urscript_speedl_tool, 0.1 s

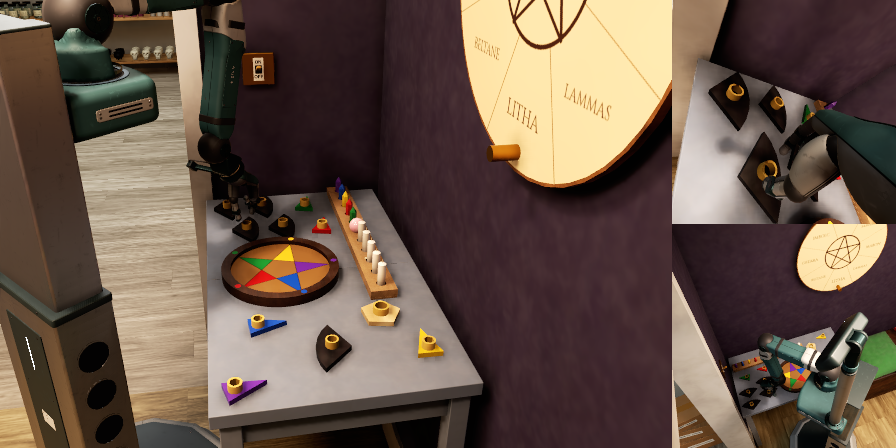R -228 726 1451, 0 100 -7, 53 6 84, 23, tips 15 21 124, 15 73 125, 6 44 74. Base. Camera 782, 0 46 89, 100 -1 0

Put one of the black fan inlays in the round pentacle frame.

speedl(in_tool([0.000, 0.004, 0.068, 0.00, 0.00, 0.00]), a=5)
rq_move(195)
set_thumb([0.000, 0.000, 0.000])
set_index([0.000, 0.000, 0.000])
set_middle([0.000, 0.000, 0.000])
set_base([0.000, 0.000, 0.00])
